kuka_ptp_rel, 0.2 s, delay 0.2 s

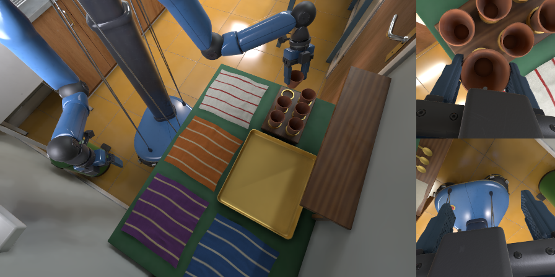R joints -7 2 113 0 -115 7, 428 -170 81, 0 0 -100, 0 -100 0, 94. L joints 72 18 99 24 -107 -62, 308 646 139, 41 2 -91, 3 -100 0, 60. Torso joints 681. Base. Camera 727 216 796, -38 3 -92, 27 96 -8

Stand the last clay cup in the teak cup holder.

L: PTP_REL {A1 -0.07, A2 -0.49, A3 -2.16, A4 -0.24, A5 2.46, A6 -1.01}
L: GRIP(55.4)
